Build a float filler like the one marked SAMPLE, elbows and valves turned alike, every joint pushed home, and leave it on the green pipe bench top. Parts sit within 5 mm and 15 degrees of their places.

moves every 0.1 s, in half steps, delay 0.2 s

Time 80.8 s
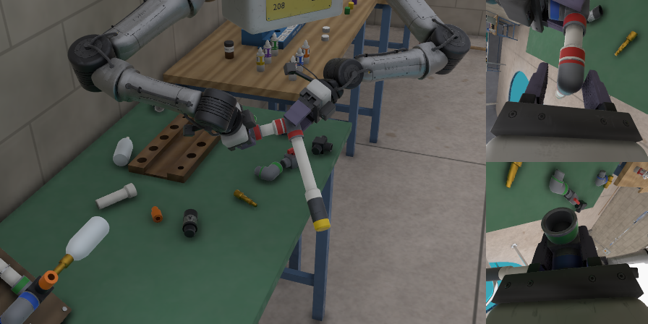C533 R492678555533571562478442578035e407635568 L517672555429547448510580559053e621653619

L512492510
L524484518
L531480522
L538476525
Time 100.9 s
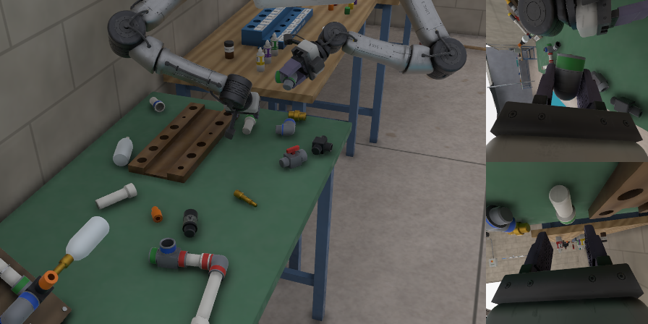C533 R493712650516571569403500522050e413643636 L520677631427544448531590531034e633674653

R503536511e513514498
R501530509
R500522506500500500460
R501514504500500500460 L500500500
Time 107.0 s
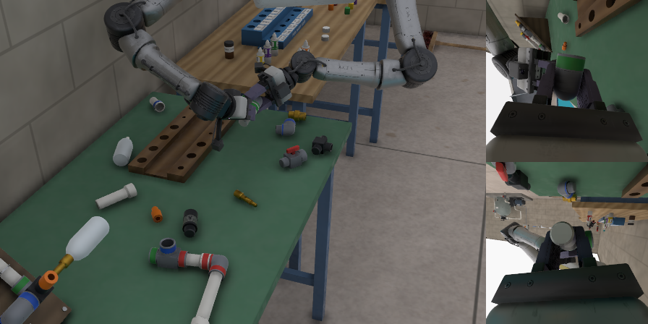C533 R493691609551555566415523547031e414637631 L495689620421535449533594514034e613679648

R499498497
R494492492
R488486484
R481478473
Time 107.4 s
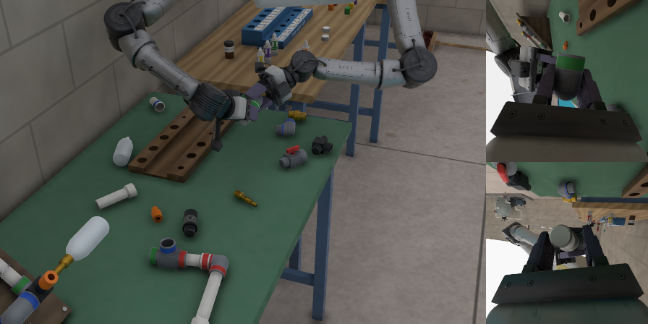C533 R493691608551555566415523547045e414637631 L495689620422534448532594513034e613679649

R472474464499500502500
R463474459499502504500
R451482457496506507515
R428502454491512514500e484474505
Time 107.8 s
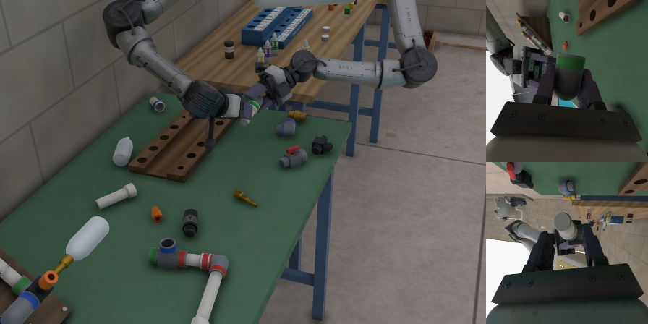C533 R488687603551556566415522547045e414635631 L495689620422534449532594513034e613679649

R406524452486518523500
R388540448482524530500
R383546446482526532500
R380548448481526534500
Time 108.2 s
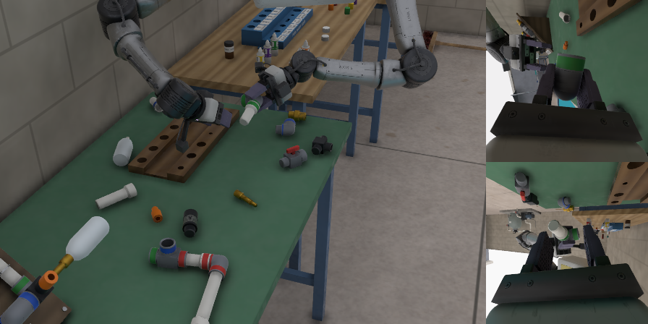C533 R472688593550566556417516554052e410630632 L495689620421534449532594513034e613679649

R378548447481526534500
R376548447478526535500e489490509
R378548447479526533500e494492505
R379546445479526533500e500498500
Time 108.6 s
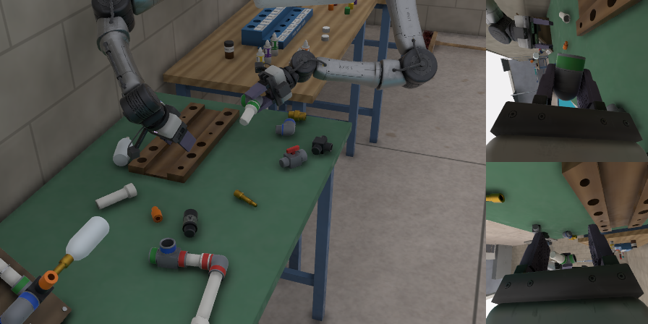C533 R447698582541583538426506567060e406628636 L495689620421534449532594513034e613679649

R386544450482526532500e506506495
R410536459485520527500e509506492
R439524475490514518500
R471512487493506510500
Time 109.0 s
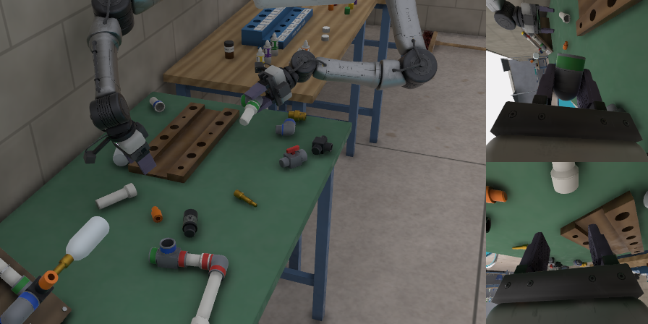C533 R423707571526594520439500579060e406628636 L495689620421534449532594513034e613679649

R489506494
R501502498
hold
hold
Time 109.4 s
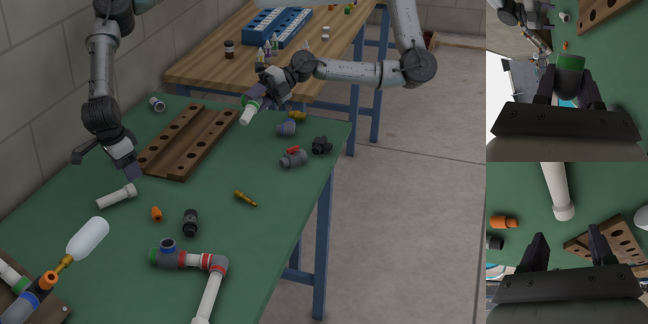C533 R417709569521597515443500582060e407629635 L495689620421534449532594513034e613679649

hold
R502516501
R504534501
R506550502
R506552500500502500500
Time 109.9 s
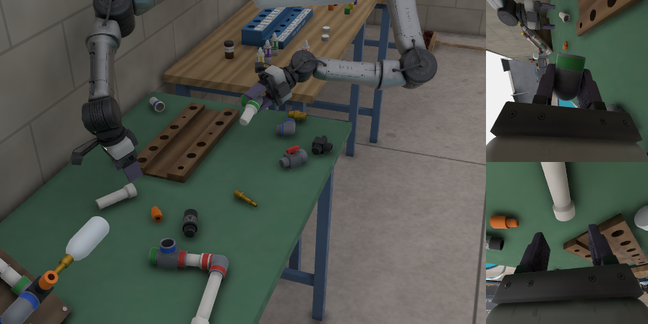C533 R417710569521597515442500582060e407629635 L495689620421534449532594513034e613679649

R504546501
R501538503
R502530501
R502524501500500500460
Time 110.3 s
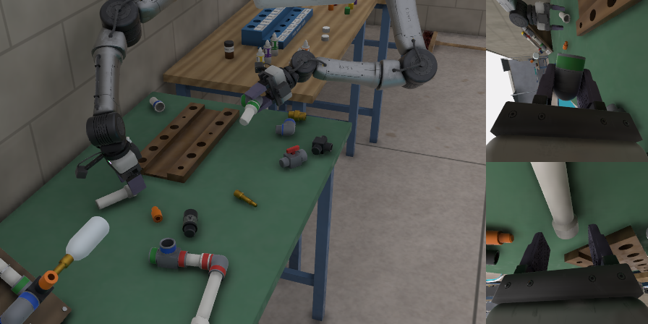C533 R419720569521597515443500582060e411635633 L495689620422535449532594513034e613679649

R502514501500500500460
R500506500500500500460
R500502500500500500460
R500500500500500500460
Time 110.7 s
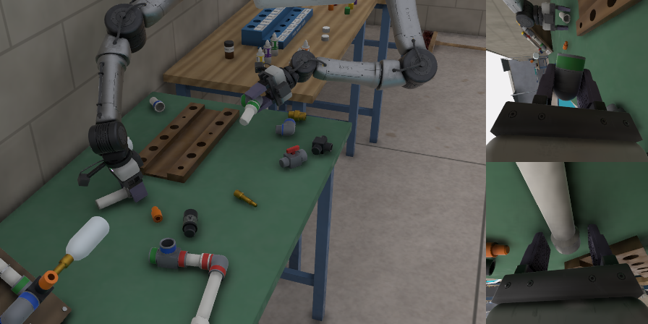C533 R419725569521597515443500582054e414638632 L495689620422534449532594513034e613679649

R500500500500500500464
hold
hold
hold
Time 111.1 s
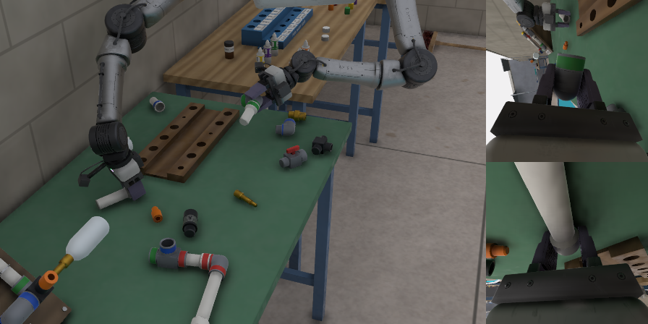C533 R419725569521597515443500582034e414638632 L495689620421534449532594513034e613679649

R500490500 L502498486503502497500
R500478500 L506498468507502492500
R499460497 L513494439511504485500
R504448499500496500500 L519492418515508479500
R522450505499484502500 L524492403520510477500
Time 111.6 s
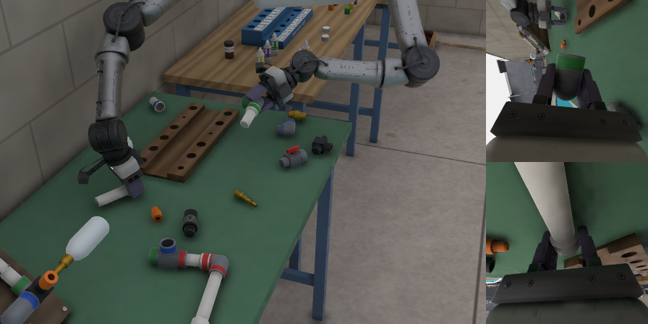C533 R419723569521597515443500582034e413637633 L496689616422539451536592516034e613676646

R545464510499470504500e486470506 L525492399520508475500
R576482520496448505500e494476498 L526492397521508473500
R599494527494430506500e502486492 L526490397521510473500
R609498532491422508500e505492491 L527490400520508475500
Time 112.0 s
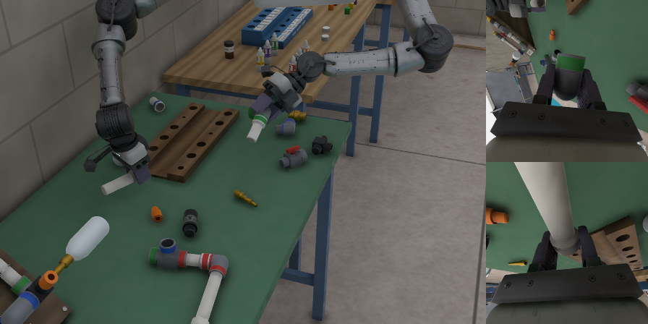C533 R425714571517597517431499573034e408631635 L501687596428557461552582525034e615655627

R609494534489422507500e506492489 L527488401520506475500e463396459
R608488538486422506500e506492489 L526490405520506475500e459438477
R609480539482420505500e505492491 L521490412520508477500
R615472542478420504500e508492488 L517490432516508484500
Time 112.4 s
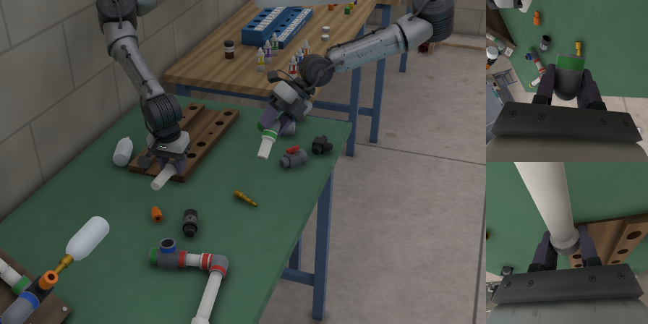C533 R447713577502599515404498526034e409629633 L506685575438574475567567532034e609629615

R613466546474420502500e508492488 L512494454510506488500
R610458549473424500500e508490488 L507498477506502494500
R605454547473430498500 L500500492
R589456530478446497500
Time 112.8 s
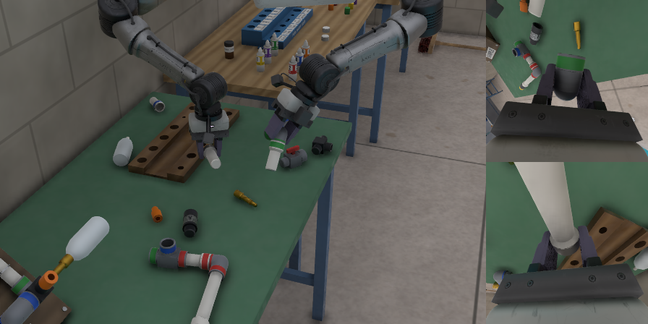C533 R470707586496600497405495470034e411627631 L510684562446583485575556535034e602625613

R571462508484464497500
R545474491492482498500
R526484483
R510494488
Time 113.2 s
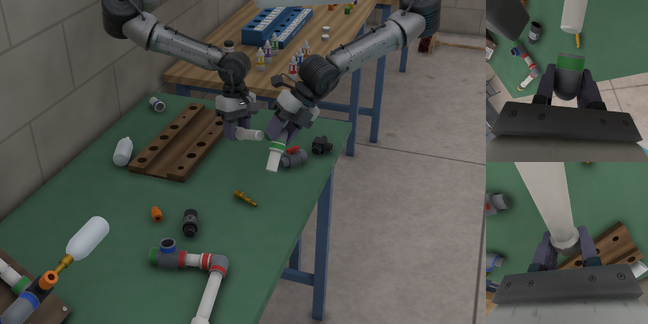C533 R487698591501598482420490441034e413626627 L510684562446583486575555536034e600625613

R504498495
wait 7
R501498496498498499500
R504496493
R508494488
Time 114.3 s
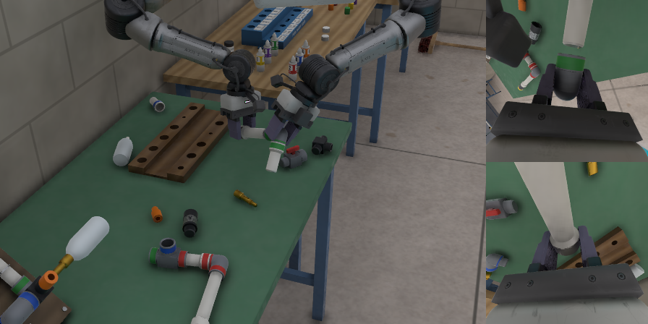C533 R489697589501598482421490440034e416626625 L510684562446583486575555536034e600625613

R512492483
R514490481
R514490481
R514492483500500500500 L496502505
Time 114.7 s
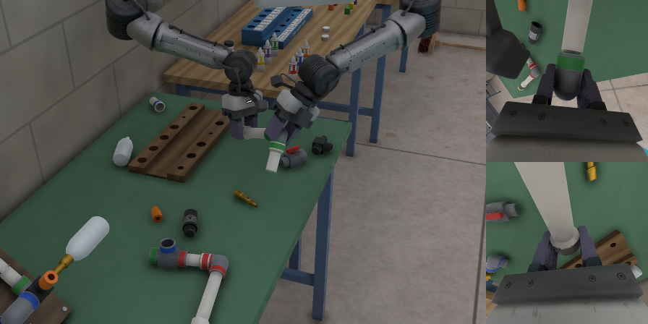C533 R490696587502598481421490439034e417626624 L510684562446583486575555536034e600625613

R511494487 L493504508
R509494490 L490506512
R511492487 L486506517
R514488481 L483508522
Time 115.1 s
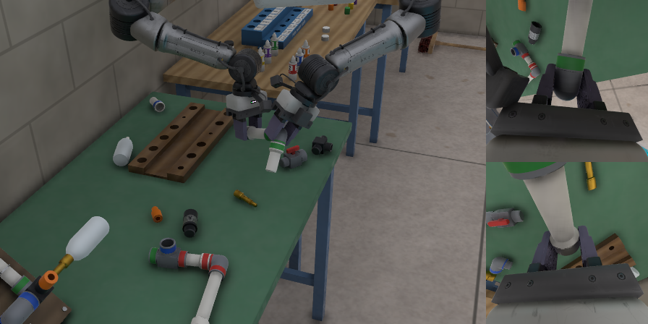C533 R493695584502598482421490439034e420625621 L509684562446583485575555536034e600625613

R517486478 L477510526
hold
L475512528
hold
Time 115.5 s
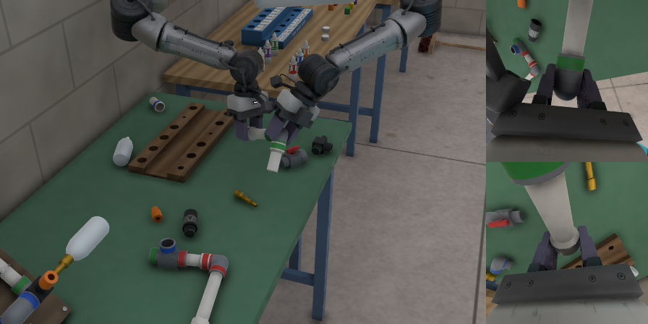C533 R493695584500599483422490439034e421625621 L510684562447583483575555536034e601624612

hold
R511488487 L481510519
R504492495e498492499 L488506513
R499494502 L492502506
R496498505 L498500499
R496500505 L503500497
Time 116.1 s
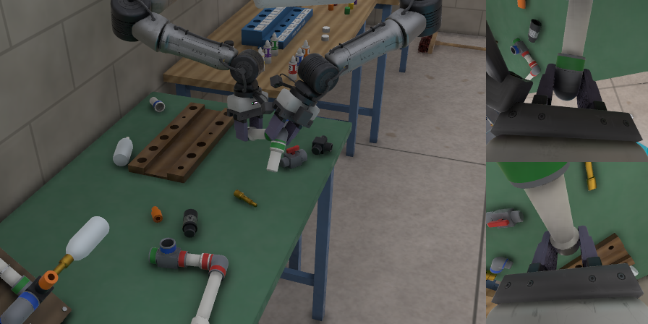C533 R493695584500599483421490439034e421625621 L510684562447583484576555535034e601624612

hold
L506498495500500500500
hold
R497502503498498499519
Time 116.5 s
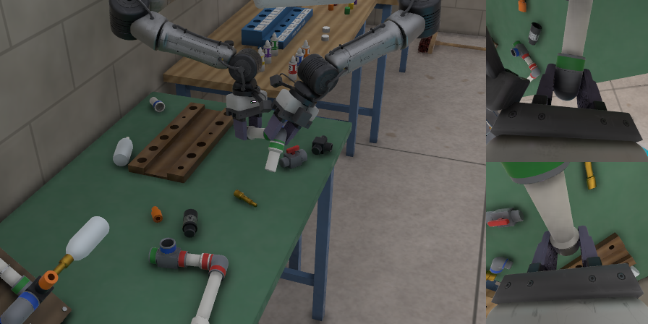C533 R493695584501598482421490439034e420625621 L509684563446583486575555536034e600625613

hold
hold
hold
hold
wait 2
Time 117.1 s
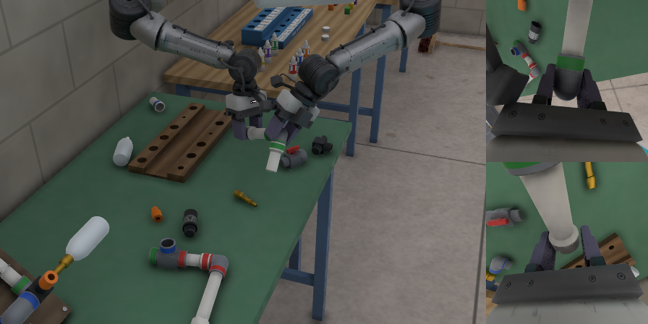C533 R493695585501598482421490439045e419625621 L510684562446583486575555536034e600625613

hold
R500498500
R499490502
R499480504
R498464506
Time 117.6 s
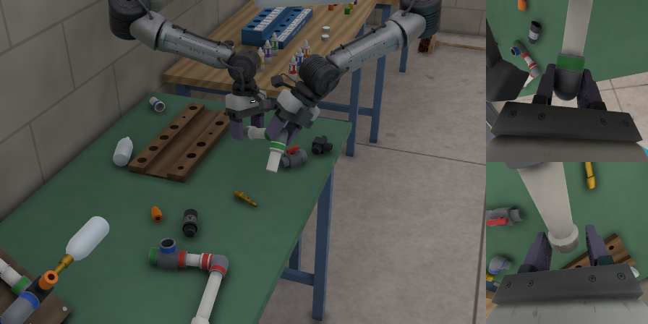C533 R492695585502598481422490439053e419625622 L510684562446583486575555536034e601625613

R500450508
R505444512502494501500
R510450514504486501506 L502500501
R524464516506466500500 L518500508499506502500
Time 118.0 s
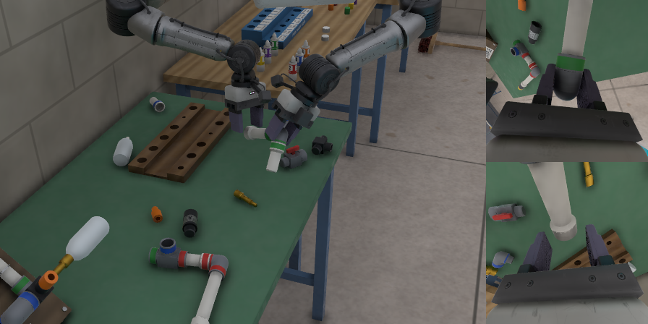C533 R492688586502598481422490439053e417622622 L510684562446583486575555536034e601625613

R540480521510444501500e519482481 L540500519500512506500
R553500525513428500500e529488474 L576502532501522511500
R559516527513420500500 L601504544502530515500
R559532527512418495500 L616506551501536517500e622534540
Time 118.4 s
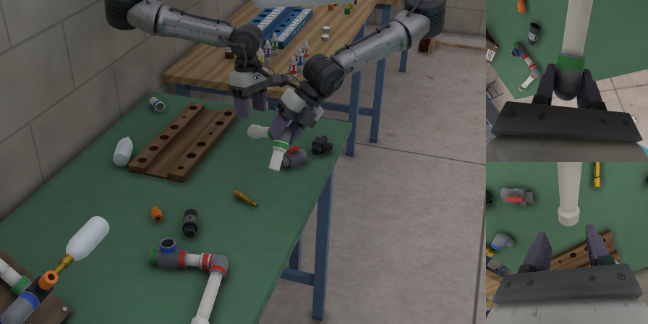C533 R497680590505599486438492422053e418618621 L513684564444582488576557532034e605626613

R559544527511418493500 L619506556501538517500e615534549
R559558525509418490500 L617504554501536517500e605532554
R559570527506416487500 L612504552503534518500e591530556
R559584527505418485500 L590502541502528513500
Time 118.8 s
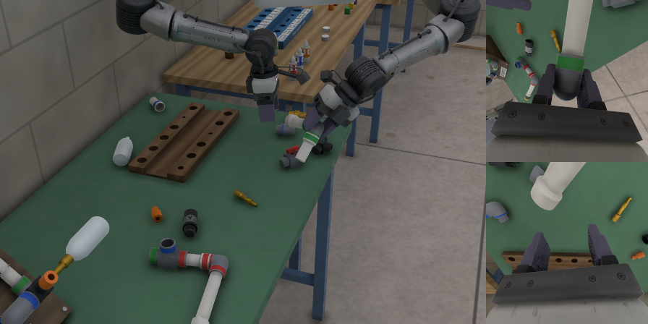C533 R509686595512599499490500400059e426620615 L535685574434575502575565515034e629632621

R553588525503424484500 L560502529501520509500
R542576520502442486500 L529500513
R528552511501460490500 L511500506499504502500
R513526506500480494500
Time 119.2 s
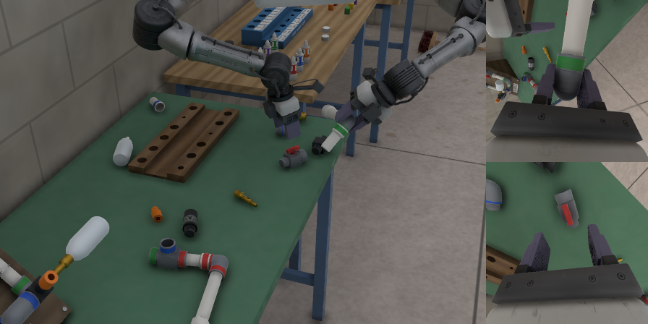C533 R521702600518598512546503411059e437629611 L554685582429569516570571501034e644637631

L498500499
hold
R498500499
hold
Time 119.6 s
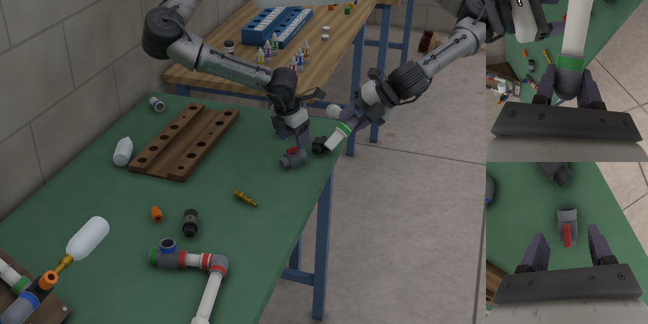C533 R524709602520597516562500421059e441634611 L555685583429569517569572500034e645637631

R500504500
R502516501500504500500
R502534501500508500500
R501548503500512500500
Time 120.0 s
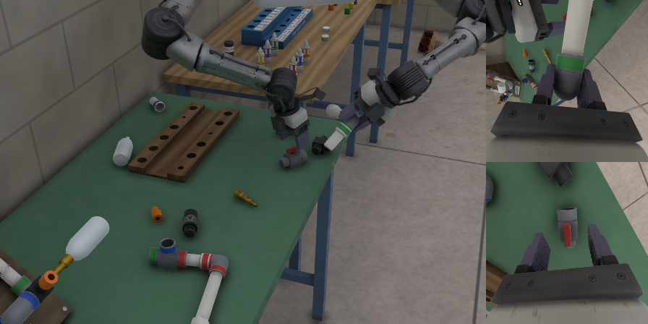C533 R524710602521597516561500421059e441634611 L555685583429569517569572500034e645637631

R501552503500512500500
R503546503
R504538501e515516500
R504528499
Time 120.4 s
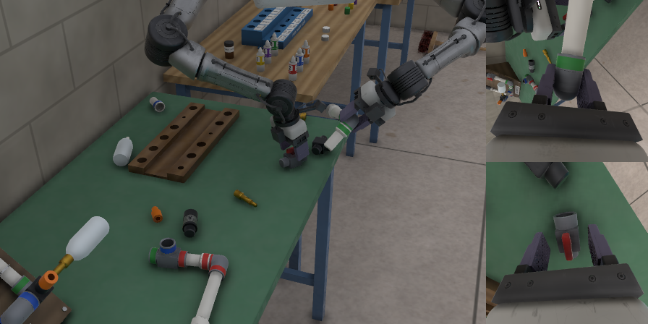C533 R525719603522597515555500417059e442640612 L555685583429569517569572500034e645637631

R503520499499500502460
R500514500499500502460
R501508503500500500460
R499502502500500500460
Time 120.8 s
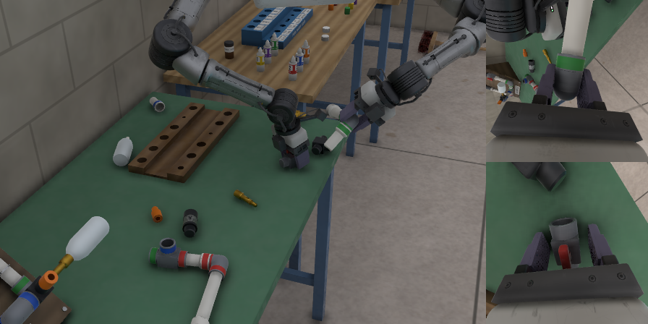C533 R525725603521597514555501417059e445642613 L555685583429569517569572500034e645637631

R500500500500500500460
R501500498500500500461
hold
hold
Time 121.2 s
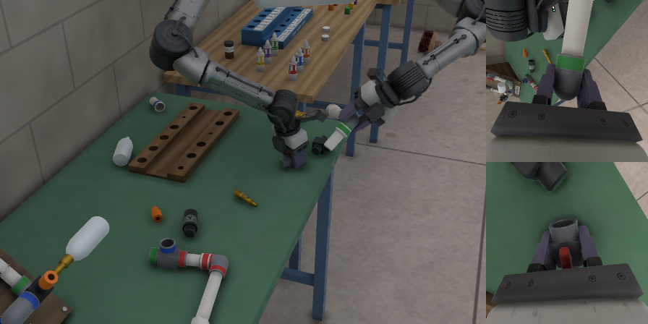C533 R525725603521597514555500417035e445643613 L555685583429569517569572500034e645637631

hold
R500488500 L494498498
R500474500 L487494494499498502500
R498456499 L476488490496496505500
R492444500499496497500 L466484487496496507500
R472438504494480494500 L455480484493494510500
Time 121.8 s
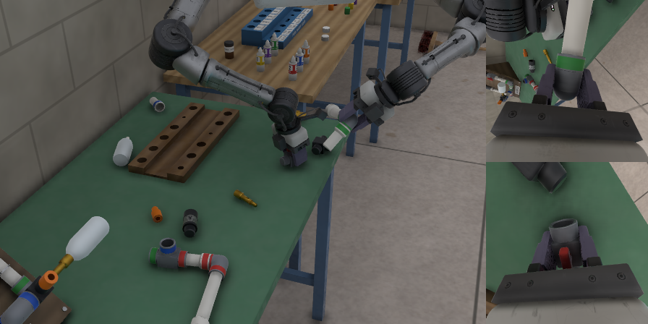C533 R526723603521597515555500417035e444642612 L554685582429568516569572500034e644637631

R445442508488460490500 L445478481492492512500e477500486
R424448514482438484500 L440474479492490512500
R417454518477424478500 L438472476490492512500
R424456520474416475500e414454546 L440472477490492512500
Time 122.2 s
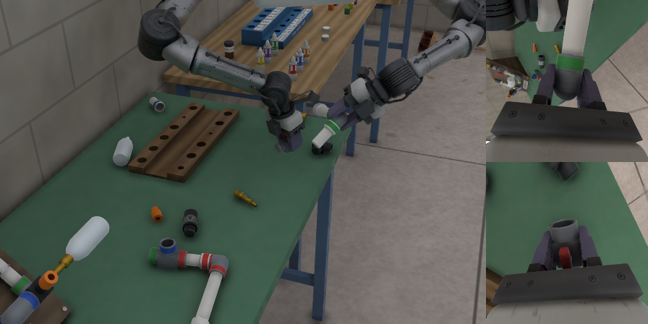C533 R520711604523596513566494425035e436635614 L545681579424564510564577499034e640638629

R440454523474414477500e428454542 L443474480492492512500
R464454527474414477500e447462534 L453478481493492510500
R483454528474414477500e460468527 L463480484493494508500
R503454530474414475500 L474486490496496507500
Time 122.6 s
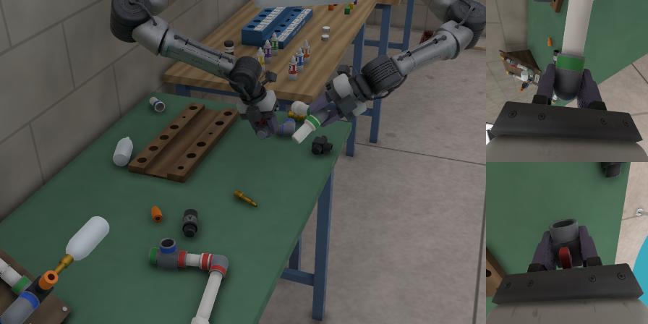C533 R505702608531594512593472474035e419625622 L533676575419558502558581498034e633638625

R517456526476418478500 L482490492497496503500
R530462511481436481500
R533466494485456487500
R527476481492476493500
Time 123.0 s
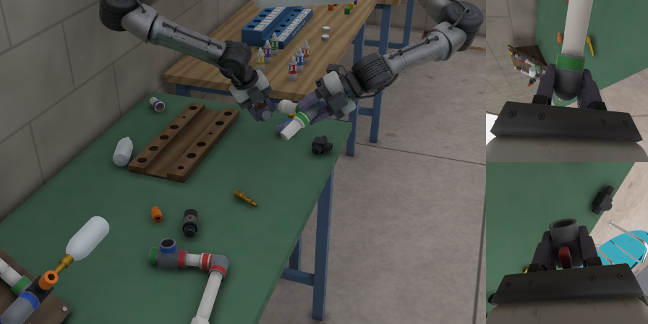C533 R504692614539591516583458536035e413620626 L527673572416554497554584497034e630639624

R517486478
R509494486
hold
hold
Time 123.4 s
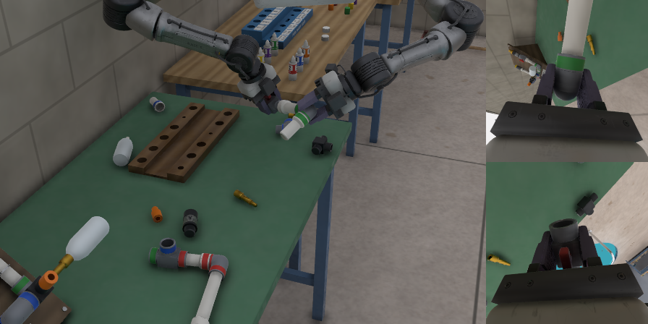C533 R509687611540590518571457555035e416619623 L527672572416554496555584497034e629639624

hold
R502500492501500498500
R505498485499502497500
R508494482
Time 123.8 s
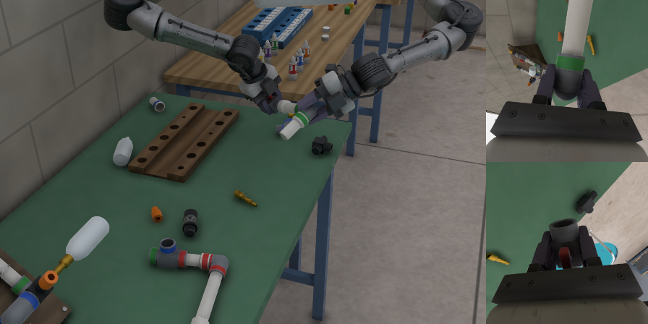C533 R510687611540590518571457555035e417619622 L527672572416554496555584497034e629639624

R510492482
R510492480
R511492478 L499500502
R510492480e514492488 L496502507
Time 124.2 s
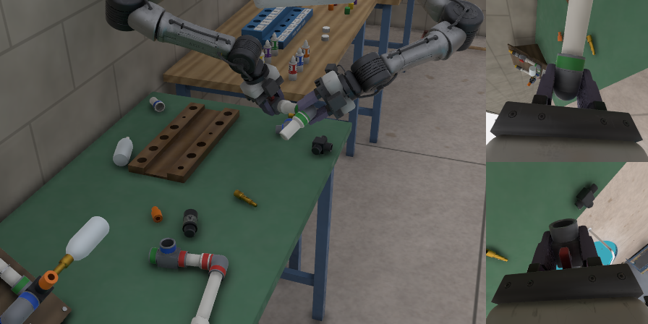C533 R512686607541589518571456555035e418619621 L527672572416554496555584497034e629639624

R507494483e512490489 L494504511
R507494485 L491504514
R510492482 L487506521501502503500
R512488476 L483508526
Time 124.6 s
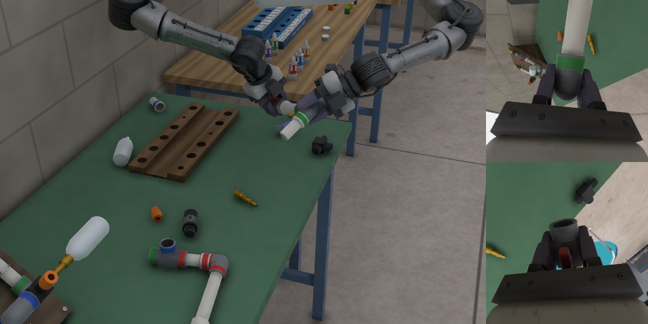C533 R513685604541589518571456555035e420618619 L527673572416555495555584497034e630638624

R513486473 L480512531
R513486473
hold
L473512531
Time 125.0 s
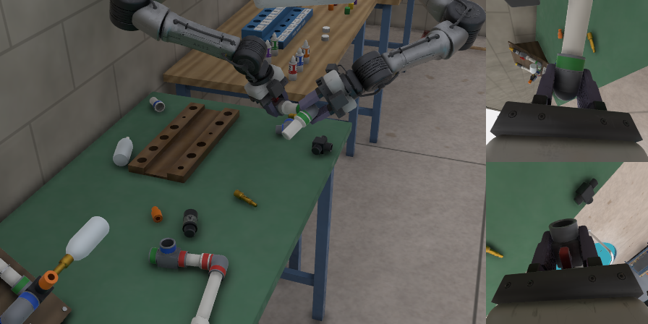C533 R514685604540590519570457556035e421618618 L528672572416554493554584497034e631638624

hold
R510488476 L474512530
R505490483 L478510523
R501494490 L483506515
R496496499 L487502507
R494500505 L494498498
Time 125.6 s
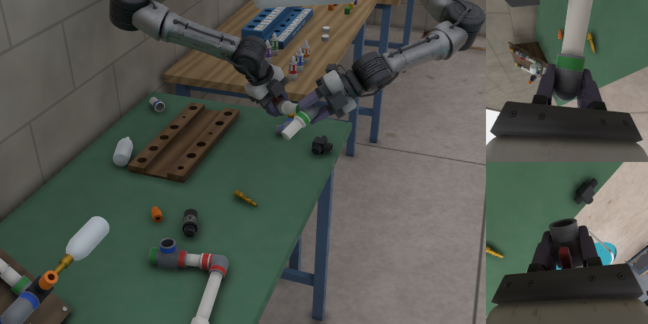C533 R514685604540590519571456556035e421618618 L527672572416554494554584497034e631639624

R496500505 L499498497e497494497
L503498497502500501500e501494498
L506498495
hold
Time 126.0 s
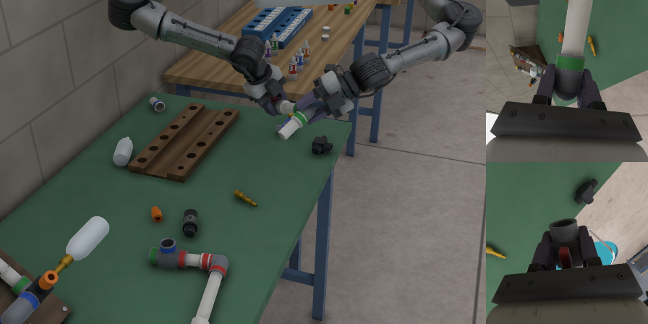C533 R513685605541589518571456555035e420618619 L526673572416554496554584496034e629639624

R497502503
hold
R499502502499500497519
hold
hold
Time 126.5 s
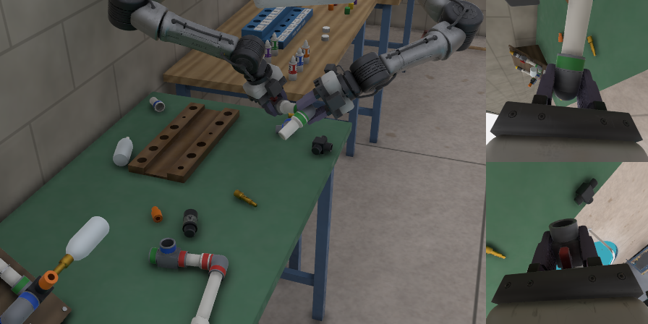C533 R513685604541589518571456555035e420618619 L526673572416554496554584496034e629639624

hold
hold
hold
R498498499
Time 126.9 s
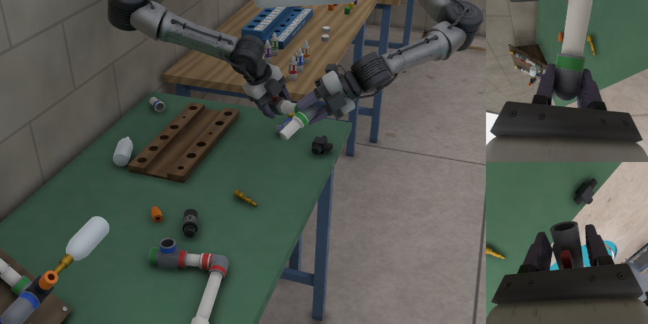C533 R513685605542589518571456555054e420618620 L526672572416554496554584497034e629639624

R494490498
R489480496
R483464493
R478452489
